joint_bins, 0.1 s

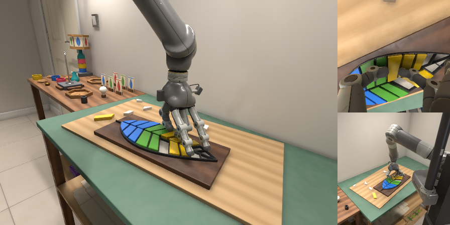R joints -55 68 -41 101 54 46 41, 548 201 46, 0 -3 -100, 23 -97 3, 21, tips 0 -24 159, 30 125 156, 0 21 161, -30 126 155. Torso joints 890. Base. Camera 356 -275 339, 31 87 -39, 95 -31 6

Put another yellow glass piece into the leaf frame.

128 128 128 128 128 128 128 44 128 127 128 128 128 128 128 130 128 128 128 128 128 128 128 128
